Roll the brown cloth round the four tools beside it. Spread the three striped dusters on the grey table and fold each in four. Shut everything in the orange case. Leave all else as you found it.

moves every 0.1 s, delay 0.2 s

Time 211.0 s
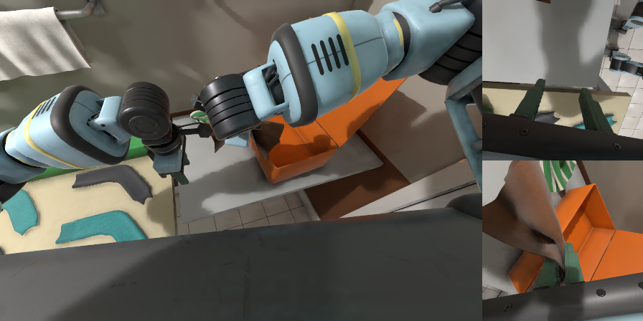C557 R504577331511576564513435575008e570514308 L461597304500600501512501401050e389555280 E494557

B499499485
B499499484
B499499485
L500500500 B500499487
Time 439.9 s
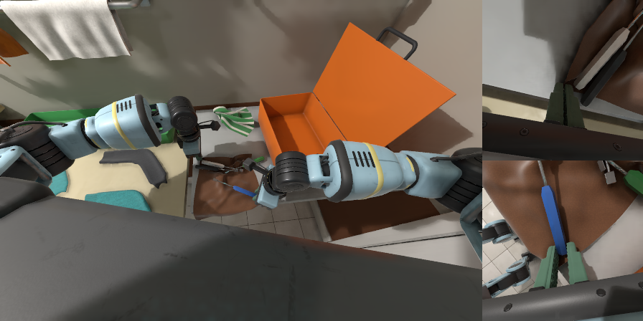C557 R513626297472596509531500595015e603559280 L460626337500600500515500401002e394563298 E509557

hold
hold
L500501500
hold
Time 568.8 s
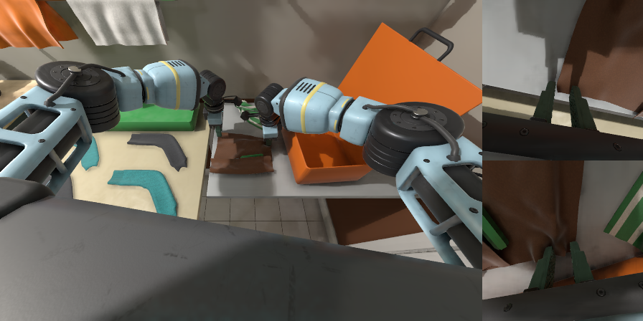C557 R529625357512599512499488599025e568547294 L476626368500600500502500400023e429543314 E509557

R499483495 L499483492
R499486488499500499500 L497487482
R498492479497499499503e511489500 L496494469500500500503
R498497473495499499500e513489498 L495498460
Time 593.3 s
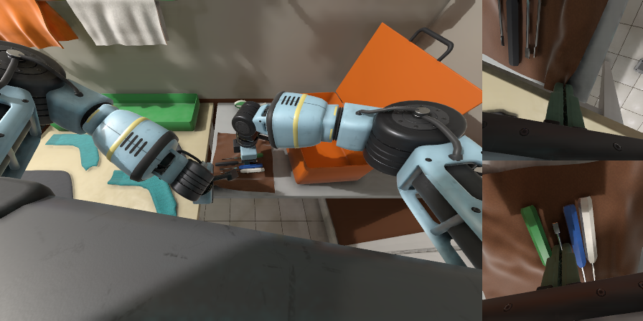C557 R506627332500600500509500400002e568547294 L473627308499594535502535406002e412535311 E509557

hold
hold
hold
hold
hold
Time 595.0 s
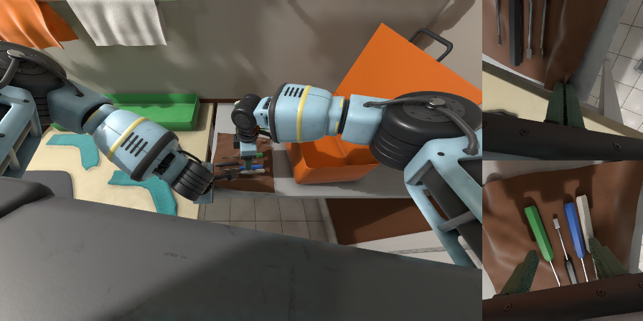C557 R506622331500600500504500400080e569543294 L473627308499594535502535406002e412535312 E509557

R500502499
R499501499500501500500
hold
R500500500
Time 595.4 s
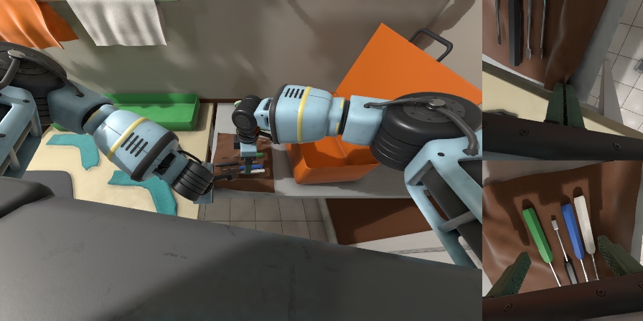C557 R506622331500600500502500400098e569544294 L473627308499594535502535406002e412535312 E509557

hold
hold
R501503498
R502506497500499500500
R502507497
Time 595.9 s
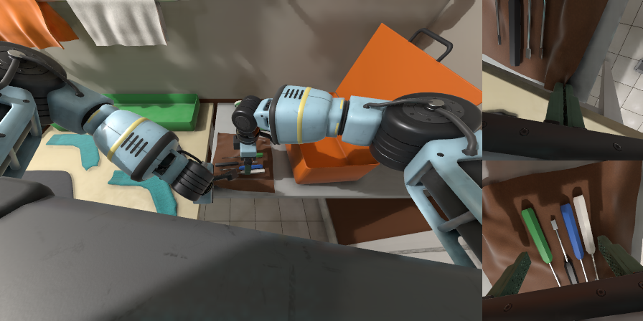C557 R506622331500600500501500400098e569544294 L473627308499594535502535406002e412535312 E509557

R501508498500499500500
R500508499
R499507500
R500504501
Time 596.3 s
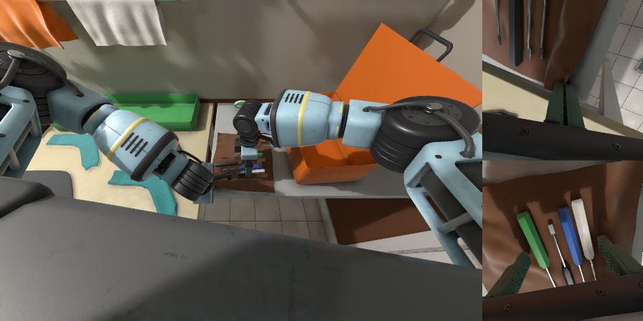C557 R507626329500600500503500400098e569546294 L473627308499594535502535406002e412535312 E509557

hold
R500500500
hold
R500500500500500500497
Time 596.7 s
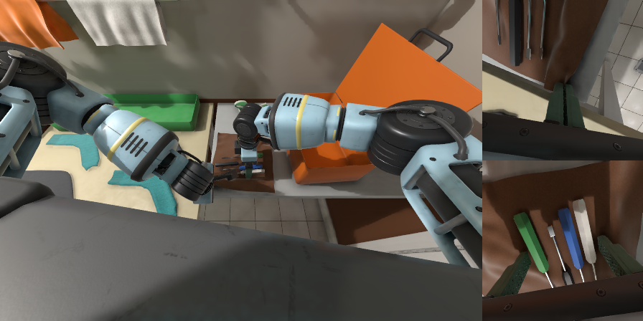C557 R507627330500600500503500400098e569547294 L473627308499594535502535406002e412535312 E509557

R500500499500500500496
R500500499500500500497
R500500498
R500500498500501500497
R500500498
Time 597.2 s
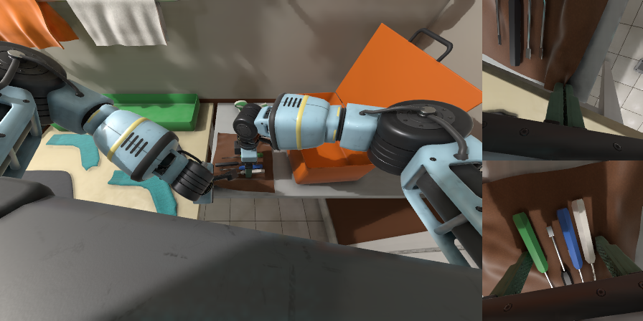C557 R507627329500600500503500400092e569547294 L473627308499594535502535406002e412535312 E509557

R500500498500501500497
R500500498
R500499498500500500497
R500499498500501500500
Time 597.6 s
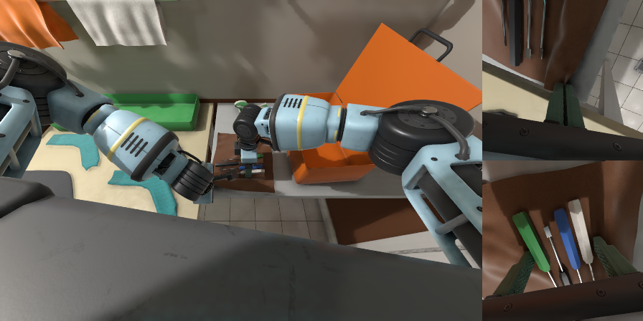C557 R507627328500600500501500400086e570547294 L473627308499594535502535406002e412535312 E509557

R500500498500501500497
R500500498
R500500498500500500497
hold
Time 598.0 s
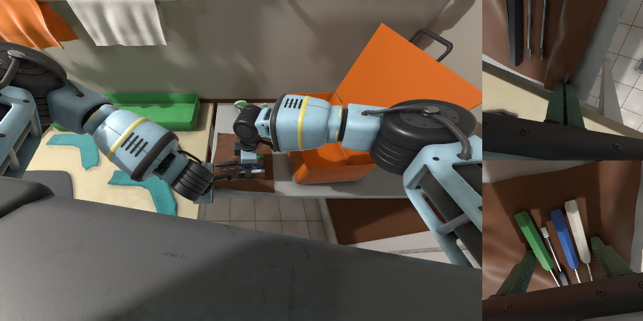C557 R507627327500600500500500400080e570546293 L473627308499594535502535406002e412535312 E509557

R500500500500500500497
hold
R500500500500500500497
hold
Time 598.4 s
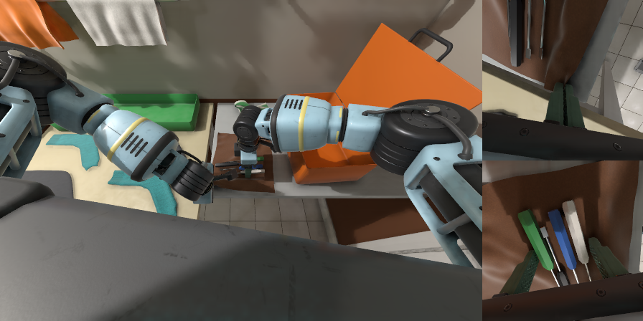C557 R507627327500600500500500400074e570546293 L473627308499594535502535406002e412535312 E509557

R500500500500500500497
hold
R500500500500500500497
hold
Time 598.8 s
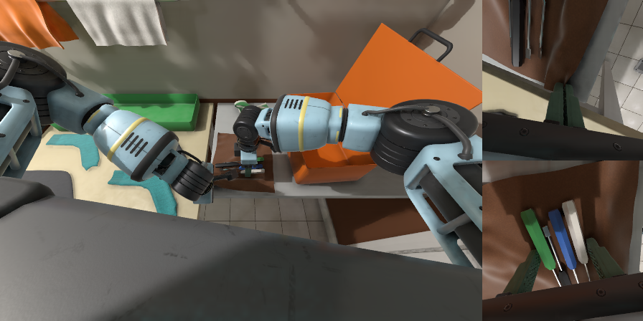C557 R507627327500600500500500400068e570546293 L473627308499594535502535406002e412535312 E509557

R500500500500500500497
hold
R500500500500500500497
hold
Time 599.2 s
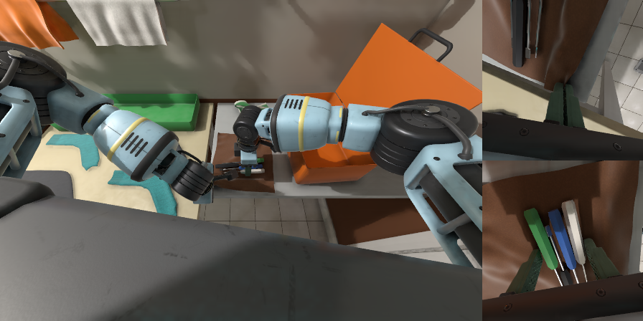C557 R507627327500600500500500400062e570546293 L473627308499594535502535406002e412535312 E509557

R500500500500500500497
hold
R500500500500500500497
hold
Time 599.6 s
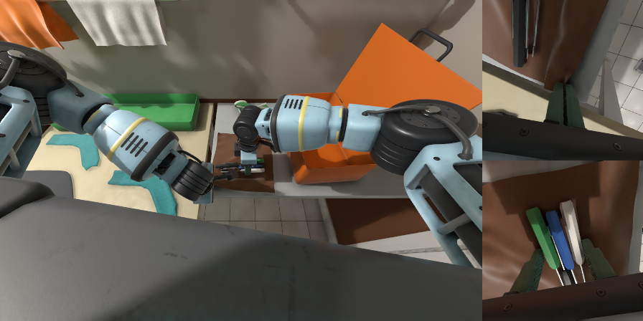C557 R507627327500600500500500400056e570546293 L473627308499594535502535406002e412535312 E509557

R500500500500500500497
hold
hold
hold
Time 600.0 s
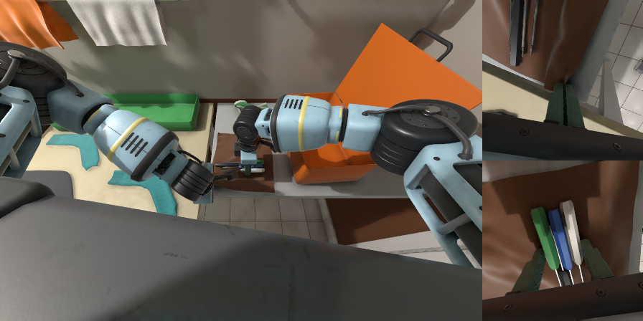C557 R507627327500600500500500400052e570546293 L473627308499594535502535406002e412535312 E509557

hold
hold
hold
hold
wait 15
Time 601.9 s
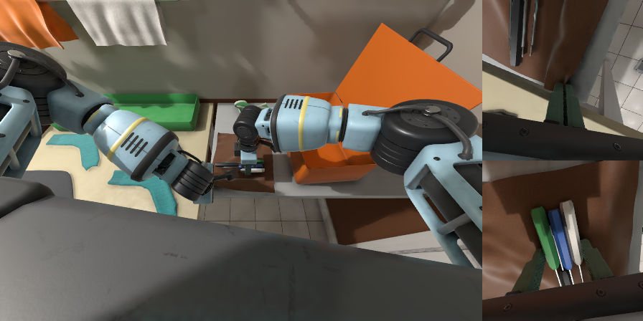C557 R507627327500600500500500400052e570546293 L473627308499594535502535406002e412535312 E509557

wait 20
R500500500500500500507
R501497500
R502493499500499500500
R503488498
R505485495500498501493e510487500
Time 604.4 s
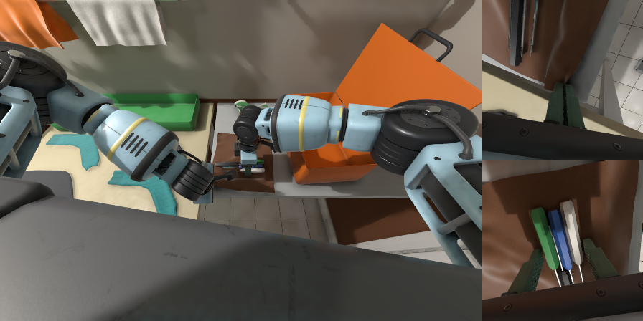C557 R507626327500600500501500400059e571546293 L473627308499594535502535406002e412535312 E509557

R512488489500498501500
R520493482500498500490
R527498477500497499500
R529501474500497500492
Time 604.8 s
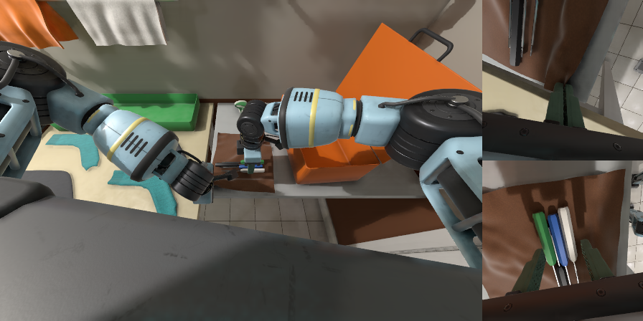C557 R511621323499600500503500400045e579541293 L473627308499594535502535406002e412535311 E509557

R529502474500497500500e532494490
R526503476500498500497e525494491
R518506482
R511508487499499499500
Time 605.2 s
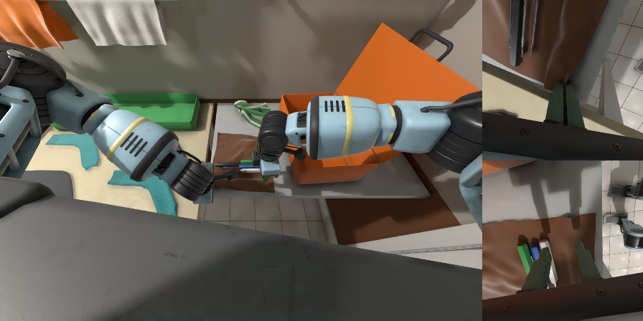C557 R523621312499600501508501400032e592538288 L473627308499594535502535406002e412535312 E509557

R506508492
R503506496
R502503498500500500500
hold
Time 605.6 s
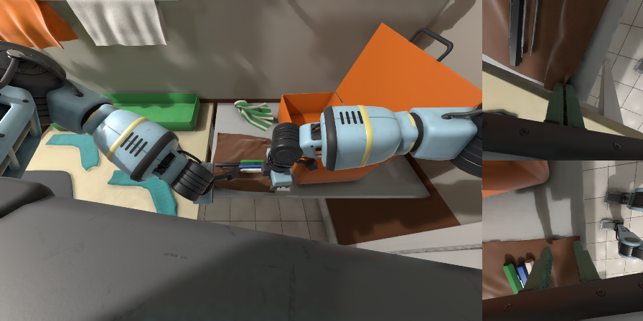C557 R527624307500600500509500400032e595540287 L473627308499594535502535406002e412535311 E509557

hold
hold
R499502500
R499504500
R500506500
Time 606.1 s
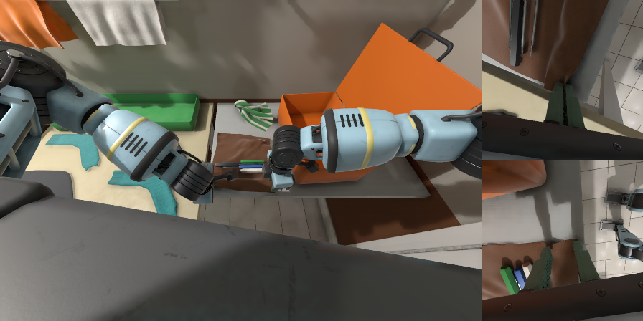C557 R528624306500600500509500400032e595540287 L473627308499594535502535406002e412535311 E509557

R500506500
R500505499
R499504499
hold
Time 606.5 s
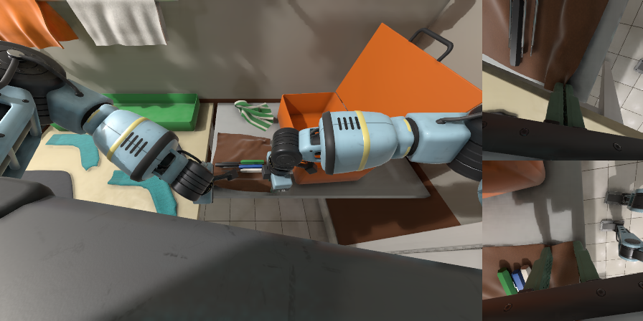C557 R528627306500600500509500400032e595541287 L473627308499594535502535406002e412535311 E509557

R500501500
hold
hold
R500501500
R500502500
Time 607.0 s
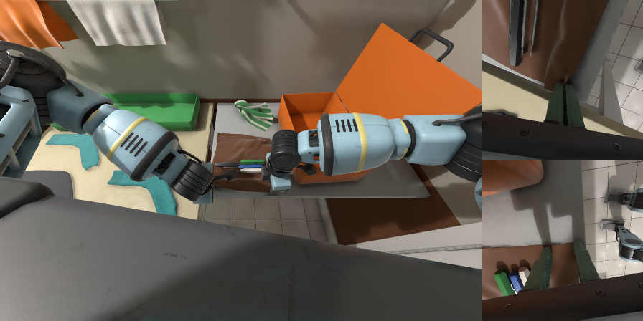C557 R527628306500600500509500400032e595542287 L473627308499594535502535406002e412535311 E509557

R500503500
R500503500500500500497
R500503500
hold
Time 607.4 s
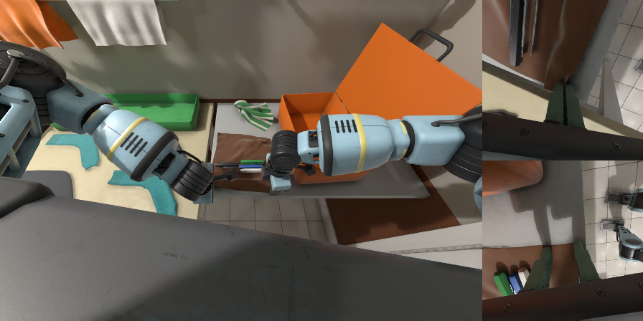C557 R527628306500600500509500400029e595542287 L473627308499594535502535406002e412535312 E509557

R500503500500500500496
R500503501
R501503502500500500495
R501503502
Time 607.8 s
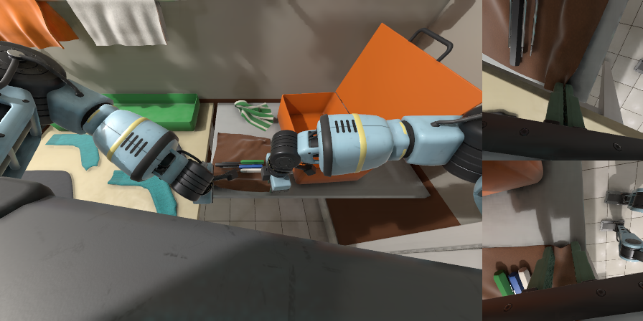C557 R527628306500600500509500400025e595542287 L473627308499594535502535406002e412535312 E509557

R501503502500500500496
hold
R501502502500500500495
R501503502
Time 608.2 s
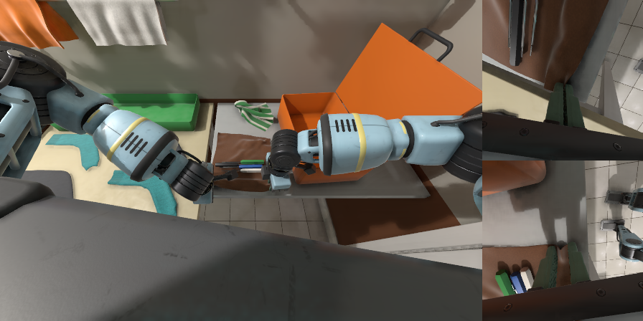C557 R527628307499600500509500400017e595542287 L473627308499594535502535406002e412535312 E509557

R500503502500500500497
R500503502
R500502502500500499497
R501502502
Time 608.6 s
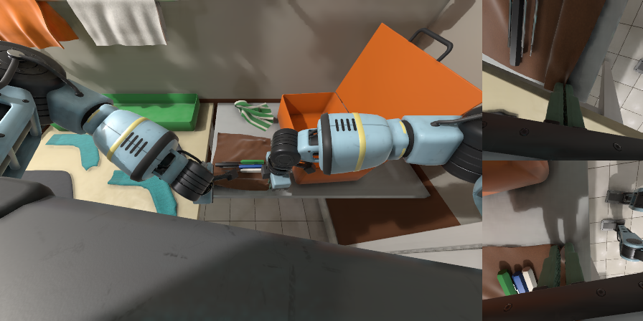C557 R527628308499600500509500400009e595543287 L473627308499594535502535406002e412535312 E509557

R501503502
R501503502
hold
R501502501500501500490
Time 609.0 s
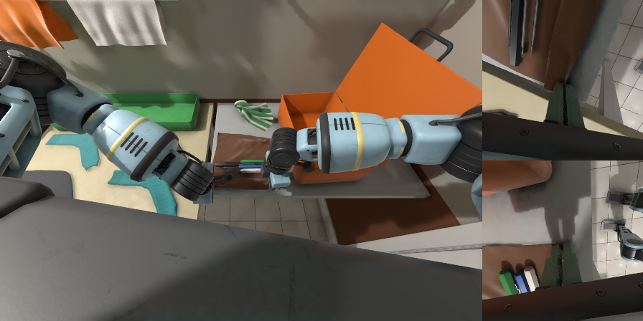C557 R527628309500600500509500400005e594543288 L473627308499594535502535406002e412535312 E509557

hold
R501503501500500500500
hold
hold
R501501500 L500498501499500500500
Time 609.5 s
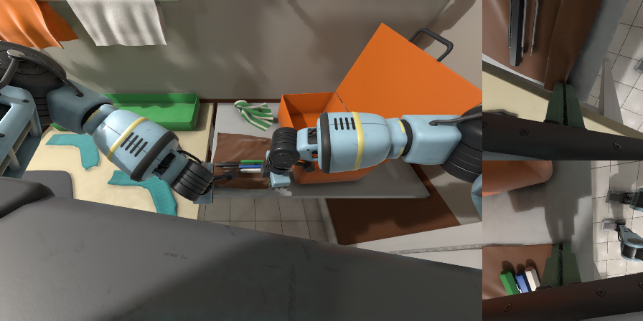C557 R527628309499600500509500400004e594543287 L473627308499594535502535406002e412535312 E509557

R501498501 L500495502497500500500
R501495501 L500492503496500500500
R500492501 L500490503494500500500
R500491502499500499500 L500489504493500500500
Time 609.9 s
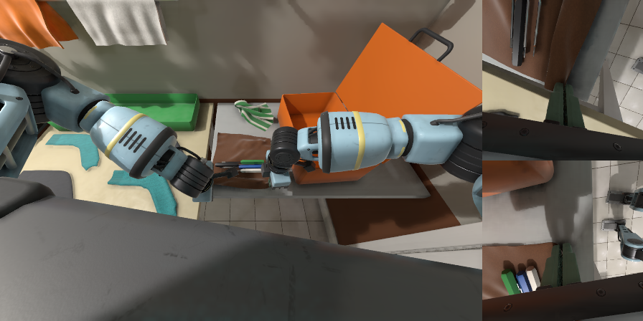C557 R527627309499600500509500400003e595542287 L473625308499595531502531405002e411533311 E509557

R500490504498500499500 L499489505493500500500
R500490506496500500500 L500489507492500500500
R500489508495500500500 L500489509490500500500
R500489508494500500500 L500489511489500500500
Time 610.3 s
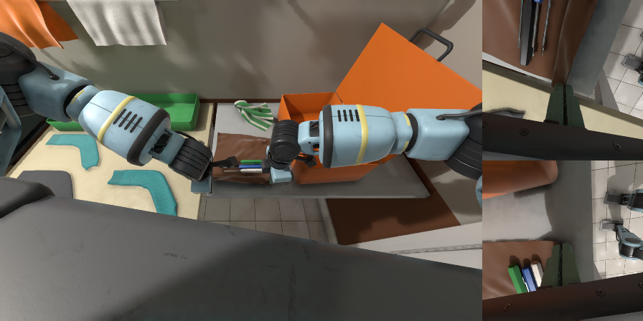C557 R527623311500600497509497400003e594540288 L473620310500598521502521402002e408528310 E509557

R501490508493500500500 L500490511489500500500
R501493509493500500500 L500492511489500500500e500495499
R500495510492500500500e490499504 L501493512488500499500e500497500
R500496510491500499500 L501495513488500499500
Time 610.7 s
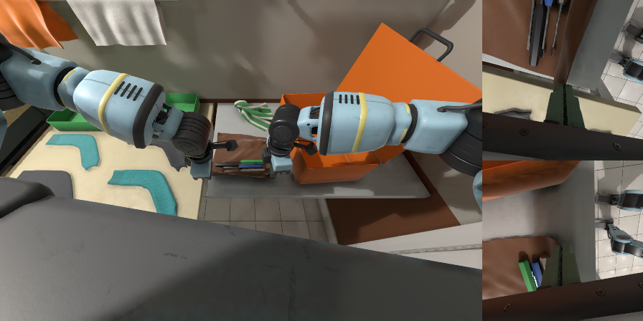C557 R528618315500599488509488401003e592540288 L473615315499600505502505400002e406524308 E509557

R500496512492500499500 L500497514488500500500
R500499510491500500500 L500500513487500500500
R501498511491500500500 L501499513487500500500
R501501510491500500500 L501501512487500500500
